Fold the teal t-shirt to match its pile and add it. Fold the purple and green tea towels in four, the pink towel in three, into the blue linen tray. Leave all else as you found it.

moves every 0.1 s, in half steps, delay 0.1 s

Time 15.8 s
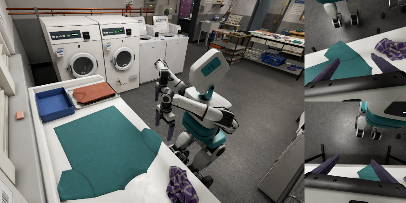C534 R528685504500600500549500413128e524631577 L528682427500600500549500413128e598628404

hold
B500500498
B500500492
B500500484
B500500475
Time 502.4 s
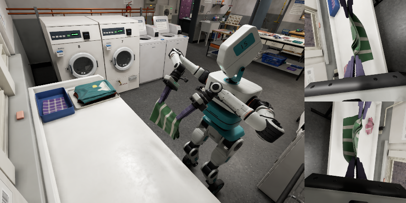C534 R522651464456570444439430462006e553607578 L545651427430570484561570538005e637622380

B500500450
L500500502 B500500445
R500500502 B500500440
B500500435
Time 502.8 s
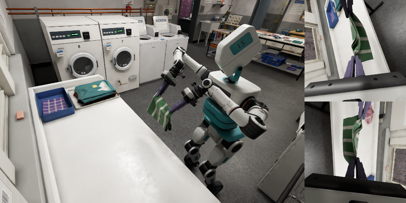C534 R518651485448570451434430471006e565607592 L535651445428570495566570529005e619622385

B500500430
L500500502 B500500426
B500500423
R500500500500500500490 B500500421
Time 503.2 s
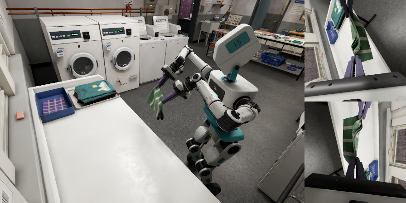C534 R517651515439570463430430486006e586607610 L525651472429570510570570514005e595622395

B500500419
L500500500500502500500 B500500417
B500500416
B500500417
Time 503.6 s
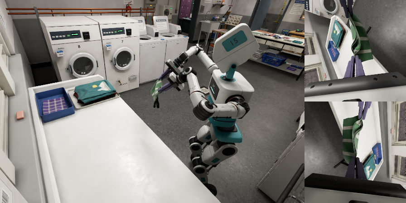C534 R524652549431570479428430503005e614607624 L521652505434570527572570496005e570622414

B500500417
B500500418
B500500420
B500500423
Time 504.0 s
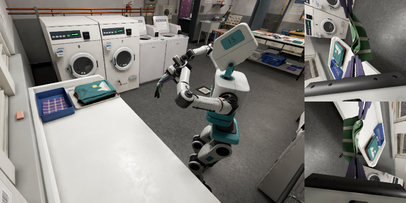C534 R539652581428570497431430521005e645607631 L526652539443570543569569478005e551622438

B500500427
B500500430
B500500434
B500500439
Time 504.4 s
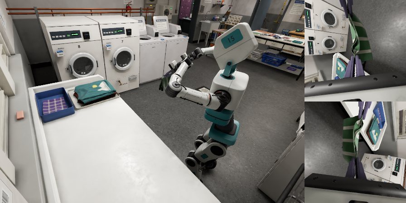C534 R560652605429570513438430536005e674607631 L538652568454570555562569464005e539622464

L500498498 B500500445
B500500451
B500500457
B500500463
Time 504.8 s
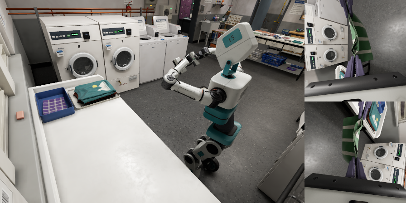C534 R579652621433570525445430546005e696607626 L550651587464570562555570453005e534622485

R498500500 B500500470
L498500498 B500500477
B500500484
R498500498 B500500492
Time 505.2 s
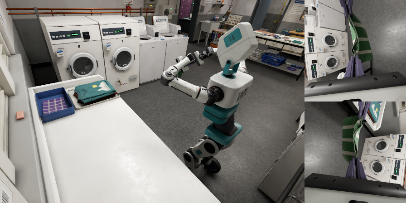C534 R590652628435570531450430551005e707607622 L559651597470570565550570448005e532622496

L498500500500498500500 B502500498
B508500500
B517500500
B526500500
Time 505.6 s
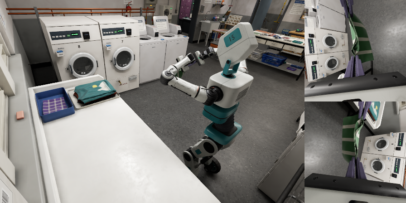C534 R591651629436570532451430552005e708607622 L559651599470570565550570448005e531622499

R497502504 B534500500
B542500499
B549500499
L500502502 B555500500
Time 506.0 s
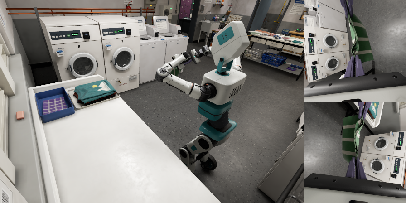C534 R582651640436570532451430552005e699607632 L550651609470570565550570448005e522622510

B559500500
B563500500
B567500500
B569500500
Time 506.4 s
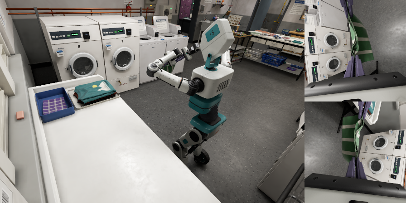C534 R565651659436570532451430552005e682607652 L533651629470570565550570448005e505622529

B570500499
B569500499
B567500500
B565500500
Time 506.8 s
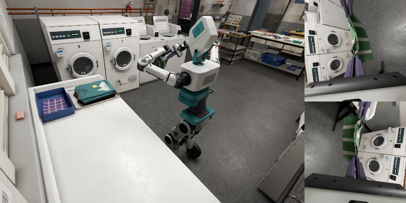C534 R545652683436570532451431552005e662607675 L513651652471570565550570448005e486622553

B561500500
B557500499
B551500500
B544500500
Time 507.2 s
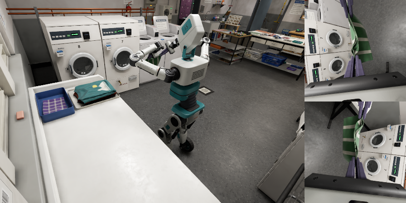C534 R528652703436570532451431552005e645607695 L496652673471570565550569448005e468622573

B536500500
B529500500
B520500500
B511500500
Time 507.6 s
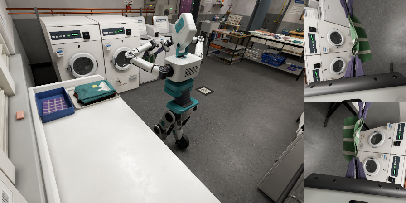C534 R517652716436570532451431552005e634607708 L485652686471570565550569448005e457622586

B504500501
B503500505
B506500512
B511500520
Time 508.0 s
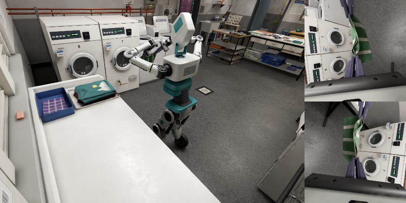C534 R514651718436570532450430552005e631607711 L482651687470570565550570448005e455622588

B515500528
R498500500 L498502500 B518501535
L498500498 B521501541
B525501547
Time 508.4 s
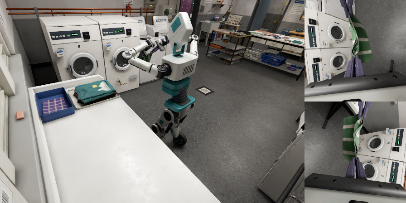C534 R500651717433570527446430548005e617607719 L471651684465570563554570453005e452622582

R498500500 L498500500 B528501554
B531502560
B533502564
R498500498 L498500498 B535502569
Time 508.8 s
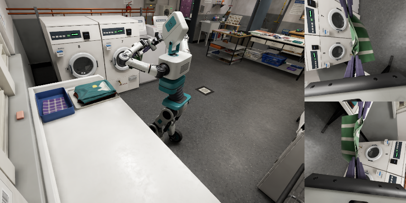C534 R473651710430570516439431539005e588607731 L450651673456570556561570462005e447622570

R498500500500498500500 B537502573
B539503576
B540503579
R500500498 B541503581
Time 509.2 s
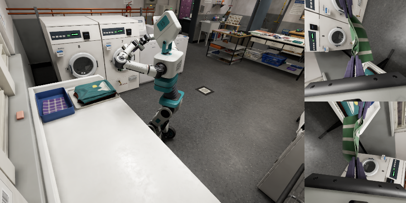C534 R443651698428570502433431526005e546607741 L427651657446570547567570474005e443622552

B542503583
R500500498 B542504583
B542504583
B542503583
